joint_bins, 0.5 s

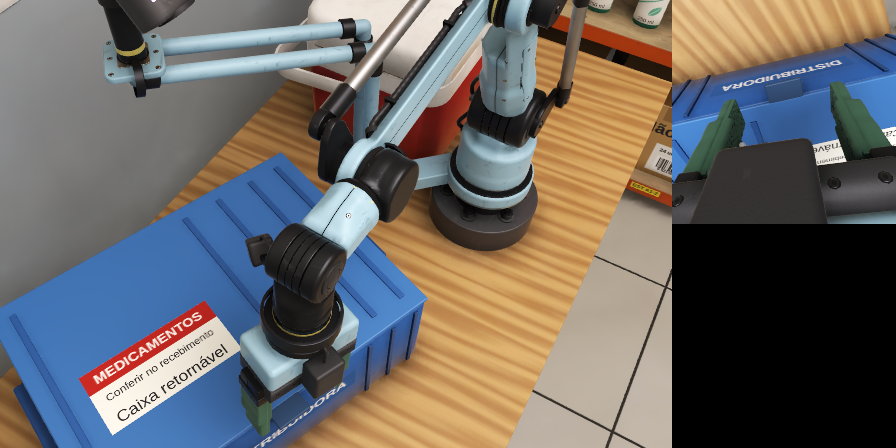R joints 47 23 99 -2 84 -71, 309 -347 189, 4 -9 -99, 40 -91 10, 78. Camera 591 -375 838, -59 15 -80, 24 97 0

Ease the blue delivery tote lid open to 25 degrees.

128 130 133 128 128 128 211
